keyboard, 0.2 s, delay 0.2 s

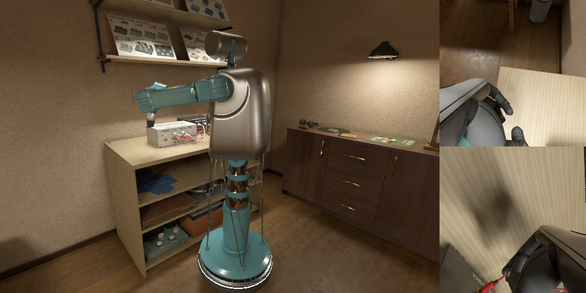R -47 370 1874, -83 51 22, 31 76 -58, 0, tips 21 44 80, 18 45 124, 7 43 75. L -402 250 1301, -20 68 70, 20 -67 71, 13, tips 17 -27 106, 18 -67 108, 7 -44 74. Base. Camera 1276, 0 29 96, 100 -1 0

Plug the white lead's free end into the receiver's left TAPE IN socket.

R> d17 r34 s7
